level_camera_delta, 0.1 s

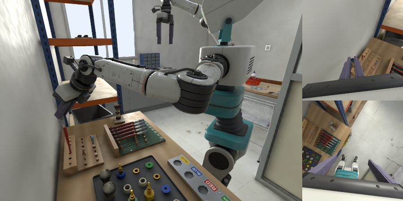R 94 -22 1067, 0 100 0, 62 0 78, 128. L -347 236 520, -66 71 24, 33 0 94, 12. Base. Camera 1316, -1 34 94, 100 2 0

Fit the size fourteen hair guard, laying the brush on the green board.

R501500500 L520491518496519500488 B500500500
